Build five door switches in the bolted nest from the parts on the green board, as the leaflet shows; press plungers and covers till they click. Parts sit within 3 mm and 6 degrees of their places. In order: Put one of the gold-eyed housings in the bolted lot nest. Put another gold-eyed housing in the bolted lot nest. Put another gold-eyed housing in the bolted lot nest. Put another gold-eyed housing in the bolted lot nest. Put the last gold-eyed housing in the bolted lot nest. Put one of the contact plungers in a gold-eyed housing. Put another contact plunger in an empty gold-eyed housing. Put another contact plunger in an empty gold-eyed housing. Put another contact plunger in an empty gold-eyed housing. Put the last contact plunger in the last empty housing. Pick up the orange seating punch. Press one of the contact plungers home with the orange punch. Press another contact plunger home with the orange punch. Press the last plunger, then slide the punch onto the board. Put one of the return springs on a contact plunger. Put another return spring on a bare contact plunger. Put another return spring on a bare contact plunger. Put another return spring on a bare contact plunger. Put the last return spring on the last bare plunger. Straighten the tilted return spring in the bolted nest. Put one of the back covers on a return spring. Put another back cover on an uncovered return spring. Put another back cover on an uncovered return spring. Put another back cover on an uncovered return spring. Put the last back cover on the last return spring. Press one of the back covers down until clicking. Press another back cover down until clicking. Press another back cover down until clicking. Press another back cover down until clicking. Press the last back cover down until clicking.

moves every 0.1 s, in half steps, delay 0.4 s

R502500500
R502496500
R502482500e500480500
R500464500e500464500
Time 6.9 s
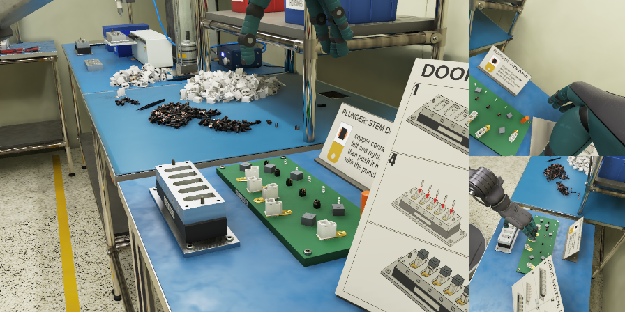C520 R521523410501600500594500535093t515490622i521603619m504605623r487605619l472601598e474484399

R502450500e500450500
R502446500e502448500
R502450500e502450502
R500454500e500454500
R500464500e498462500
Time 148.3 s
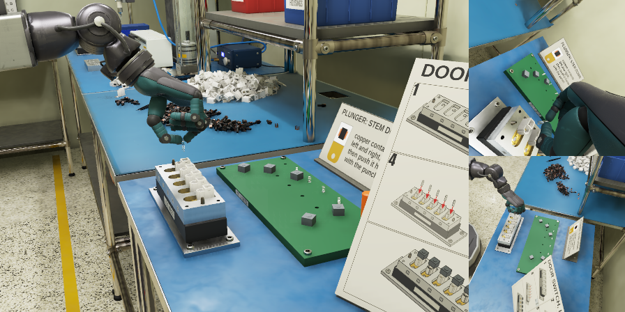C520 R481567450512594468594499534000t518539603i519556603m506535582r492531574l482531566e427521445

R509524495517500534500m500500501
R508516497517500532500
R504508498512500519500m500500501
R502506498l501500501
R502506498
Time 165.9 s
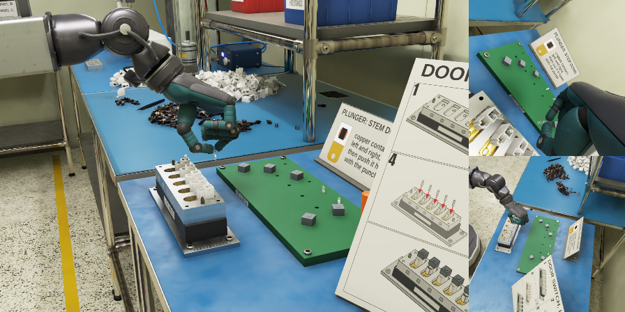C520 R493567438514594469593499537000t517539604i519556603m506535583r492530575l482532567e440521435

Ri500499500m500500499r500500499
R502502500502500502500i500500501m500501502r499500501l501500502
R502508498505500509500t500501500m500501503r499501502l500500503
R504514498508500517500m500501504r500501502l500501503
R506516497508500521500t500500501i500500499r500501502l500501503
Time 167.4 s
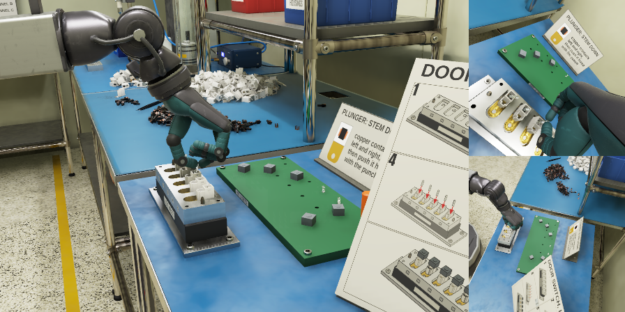C520 R487573435486597481591520536000t517540603i519556603m507535583r492530575l483531567e447520427

R500502500493500485500m500500501l500500501
R498500502490500479500t500501500i500499500r499500500l500500502
R494500503486500477500m500501502r499500501
R494500503486500477500m500501502
R494502503490500479500t501500500m500501502r500500501l501501502
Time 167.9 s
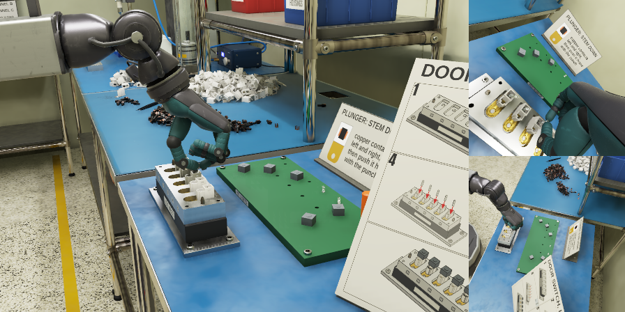C520 R488573435490597479592517536000t517539603i519556603m507534579r492530572l483531564e445521428

R498504502493500487500r500500501
R500504500i500500499m500500502r500500501l501501502
Rr500500501
Rm500501502l500500502
Rt500501499i500499500
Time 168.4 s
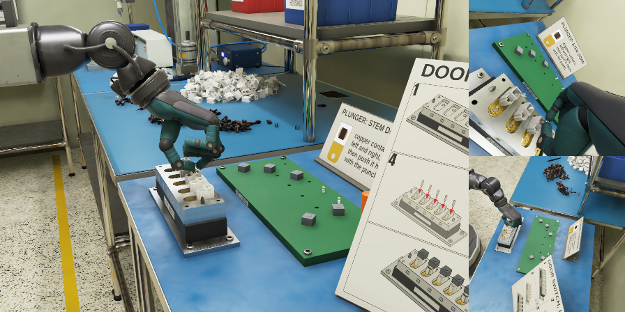C520 R487573435508595469594503535000t518539604i519556603m507535582r492530574l482531566e435525432

Rt500503499i500498500m500500499r500500498l501500500
Rt500502499m500499498l501500499
Rt500501500i500500499m500500499r500500499
Rt500499500i500501499m500500501r500500501l500500501
Rt500498500i500501500
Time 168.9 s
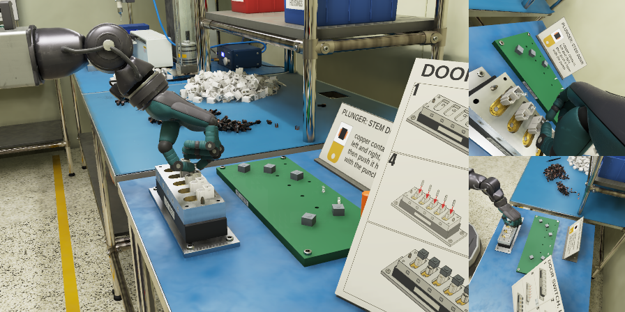C520 R487574435509594468594502535000t518539604i519556603m507536584r492530576l482531568e434525433

Ri500501500l500500501
R502496500
R502490500i500501500
R502482500i500501501m500501502r500500501l500501502
R506478501t500498500i499502501
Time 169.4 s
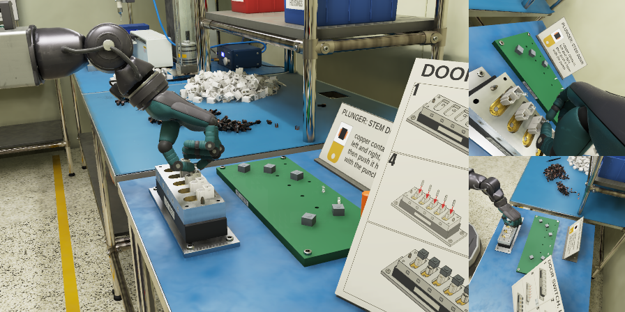C520 R487574435509594468594502535000t518538603i519557603m507535584r492531576l482531568e434525433

R535482507t500496500i499504501m499501502r500501501l500501502
R569490515t500496501
R593498519500500498500
R600506522
R600520522
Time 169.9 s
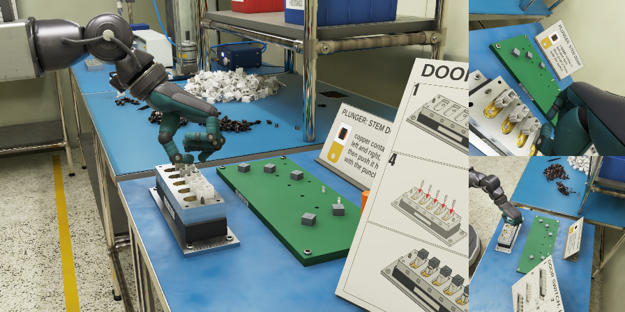C520 R488570435509594468594502535000t518537603i519559604m507536586r492531577l482532569e434523433

R598532521500500496500
R596538521
R596538521
R594536521
R587536518
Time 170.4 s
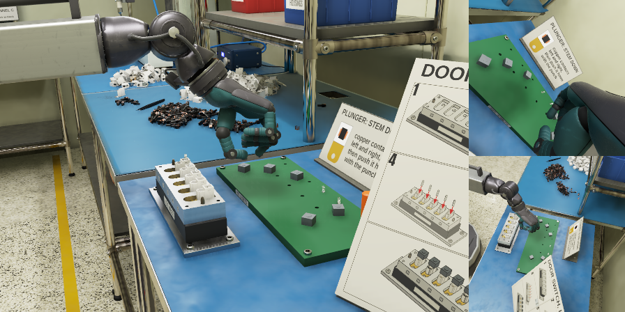C520 R512571441510594468594502534001t518533604i518562604m506536587r492532578l482532570e456523438

R569532515500500496500
R547528511
R522518506
R508506501
hold
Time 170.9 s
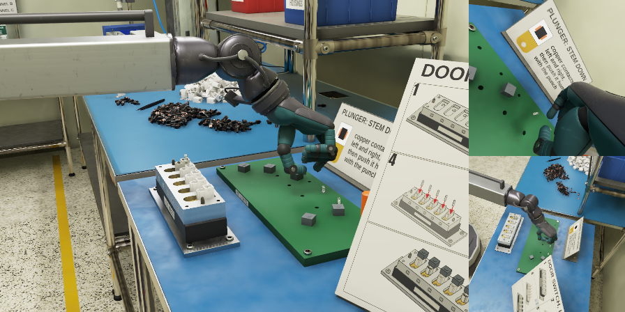C520 R536581446510594468594501534001t518533604i518562604m506536587r492532578l482532570e480531443

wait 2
R500500500
hold
R498500500
hold
R500500500
hold
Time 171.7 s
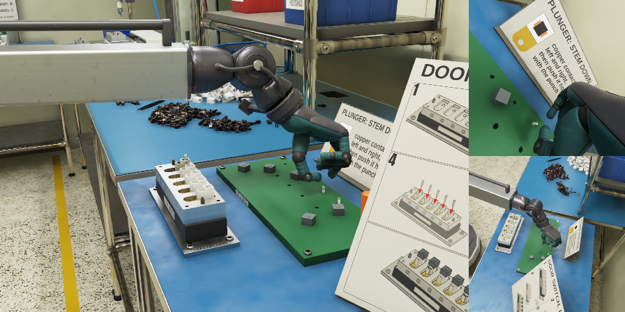C520 R540584447512594468594500534001t518533604i518562604m506536587r492532578l482532570e485535445

hold
R500506500
R500514500500498500500
R502520500
R502520498
R500516498
R500512498
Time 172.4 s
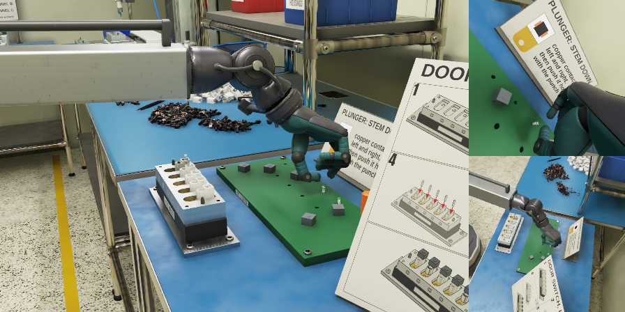C520 R540584447512594468594500534001t518533604i518562604m506536587r492532578l482532570e485535445

R500508500
R500506500
hold
hold
Rt500502500i500499501
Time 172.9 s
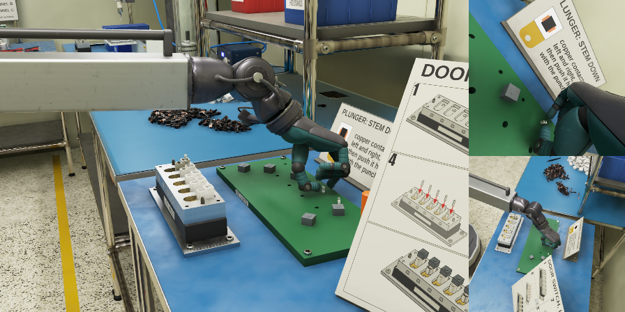C520 R540588447512594468594500535001t518533604i518562604m506536587r492532578l482532570e485539445

Rt500505500i501496500
hold
Rt500500499i500499499
Rt500502498i500498499m500499497r500499497l501500498
Ri500498499m500498496r500499496l501499496
Rm500498496r500499496l502499496
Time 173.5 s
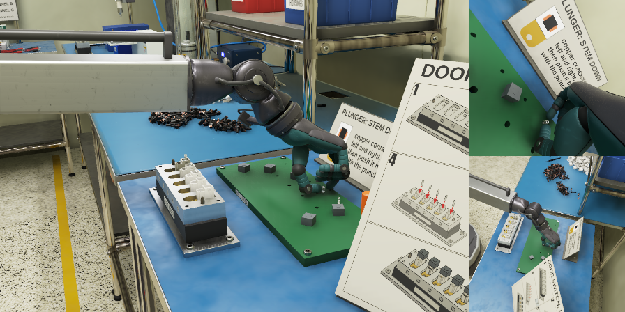C520 R540589447512594468594500535000t518536604i519559604m506536587r492532578l482532570e485540445

Rt500502499i500498499m501498496r500499496l501499496
R502498500t500502500m501498496r500499496l501500496
R502492500i500498499m500499496r500499496l501500497
R500484500m500499496r500499496
R500480498t500502499m500500497r500500496
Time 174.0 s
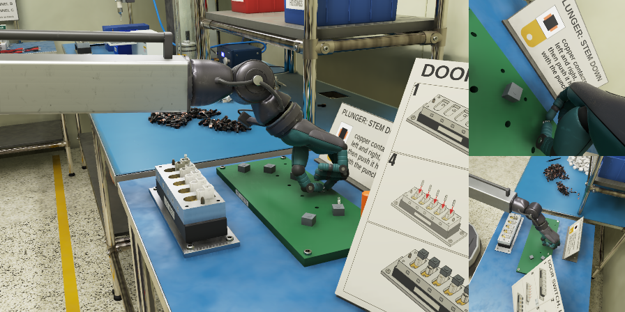C520 R540589447512594468594500535000t518539603i519557603m506534583r492530574l483531566e485540445

R498478498m500500497
R483468492m500500499
R461460486
R436454476r499500499
R417456468m500500501l500500502
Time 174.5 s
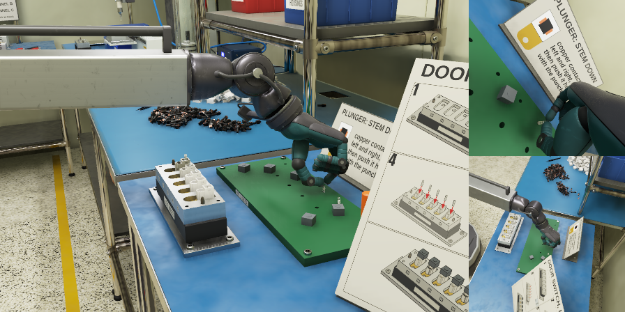C520 R540586447512594468594500535000t518540603i519556603m507533577r492529569l483531562e485537445

R405458463t500501500i500499500r499500500
R405460463m500501502
R405464463l501500502
R403468461r500500501
R403476461m500500501l501500502
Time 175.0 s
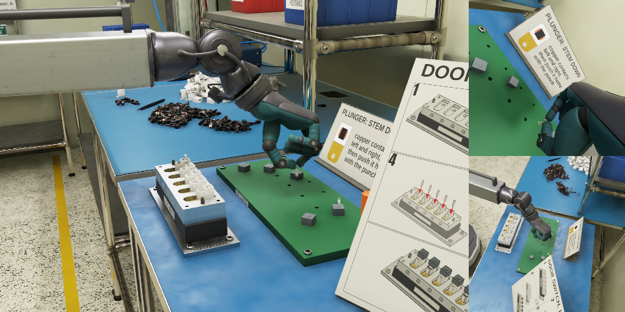C520 R525575441513594469594499535000t518540603i519556603m507533577r492530569l483531562e473529440

R407486463m500500502l501501502
R424494471l500501502
R444500479m500501502r500501500l500501502
R471502487
Rl501500502
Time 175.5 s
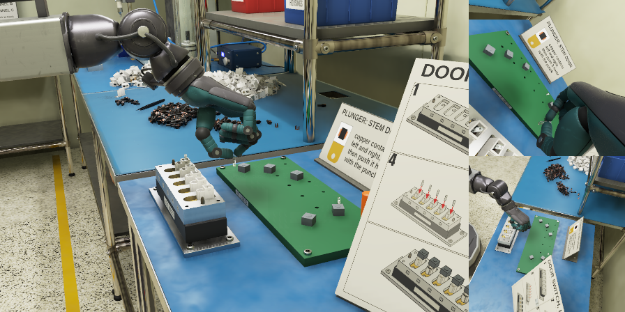C520 R500567432513594469594499535000t517540603i519557603m507534579r492530571l483531563e447521431

Rr500499500
R502500500
R500502500500500502500
R502508500501500508500
R502514500505500515500
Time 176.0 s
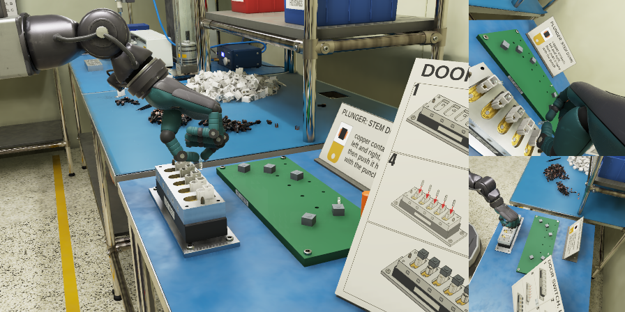C520 R490567428513594469594499535000t517540603i519557603m507535581r492531573l482531565e435521427

R504516500508502519500
R504516498508502521500
R506514499512500525500
R506512499515500528500
R504510496510500519500
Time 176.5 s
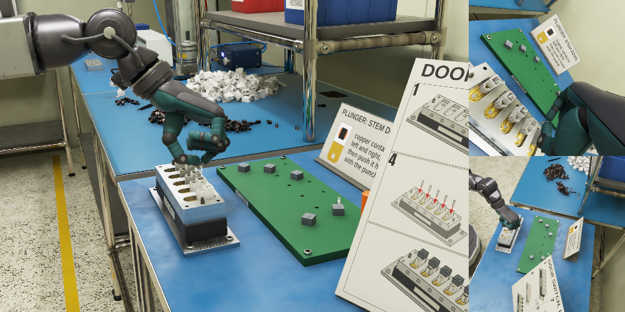C520 R490569428506595470593505535000t517540603i519557603m507535581r492530574l483531566e437521426

R502508498505500509500
hold
R502502498
R504504498498500498500
R504504498496500496500
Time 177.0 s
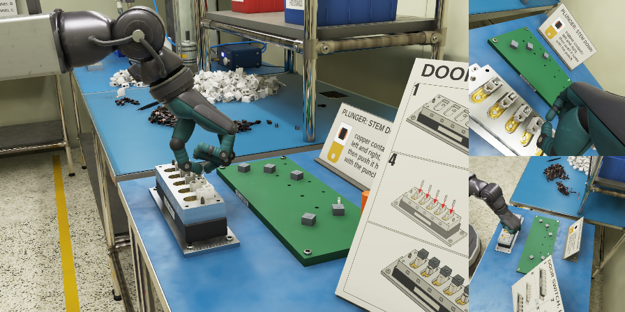C520 R490572428488597479591519536000t517540603i519557603m507535581r492530574l483531566e448520423

R502502500495500491500
R500500500491500485500
R496500504490500479500
R494500503488500477500
R494502503488500477500
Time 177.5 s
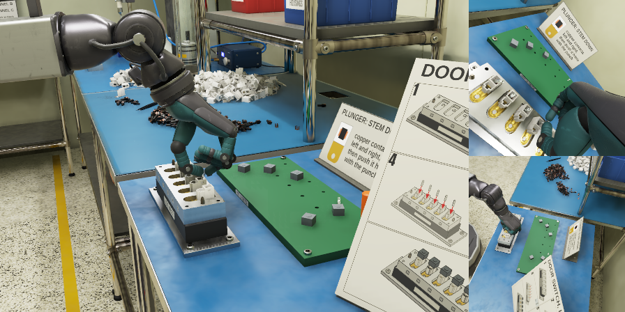C520 R490573428489597478592518536000t517540603i519557603m507535581r492530574l483531566e448521423

R496502504488500479500
R498502502
R500502500496500496500
hold
R502502500
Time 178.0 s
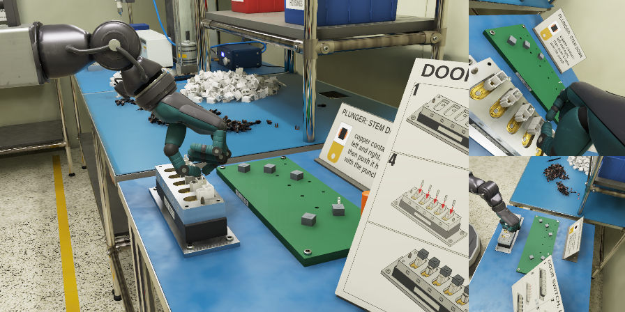C520 R490573428507595469594504535000t517540603i519557603m507535581r492530574l483531566e438524426

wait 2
Ri500499500m500500501r500500499
Rt500501500i500499500m500500501r500500499
Rt500499500i500501500m500500499r500499500l499500500
Rm500500499r500499500l499500500
Rt500498500i500501500r500500499l501500500
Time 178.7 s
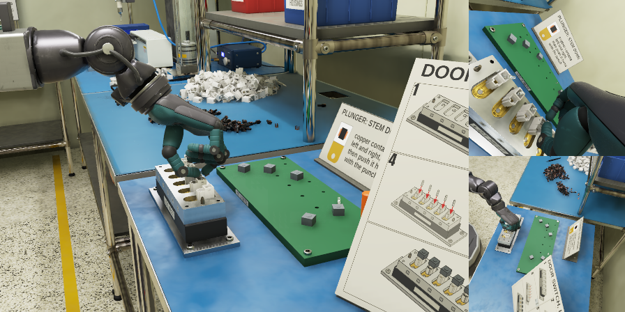C520 R490573428511594467594502534000t517540603i519557603m507535581r492530574l483531566e435526428

Ri500501500r500501500l501500500
hold
R502496498i500501500m500501503r500501502l500501502
R502490498r499501503
R500482500t500499500m499501503l500501502
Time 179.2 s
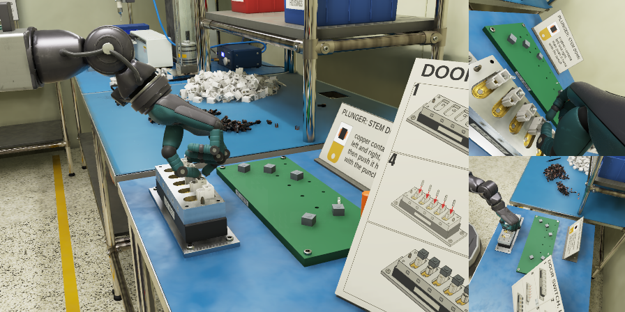C520 R490573428511594467594502534000t517538603i519558604m507535580r492529574l482531565e435526428

R506478501t500498500i499502500m499501504r500501502l500501502
R538482506t500496501i499503501m499501503l500501502
R571490509r500500501
R595498511t500498500m500500501l500500503
R603506512502500498500l500500502
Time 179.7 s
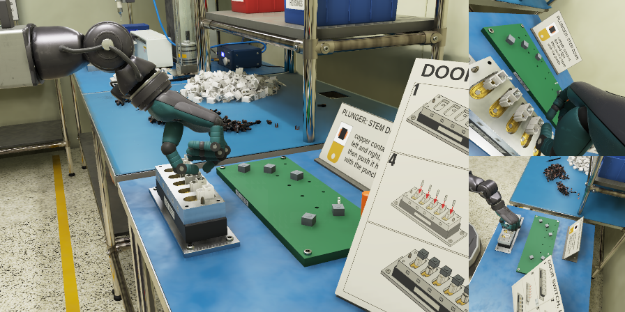C520 R490571428511594467594502534000t517537603i519559604m507535583r491531576l482532567e435524428

R603520512
R601532512
R601538512
R601538512
R597538511
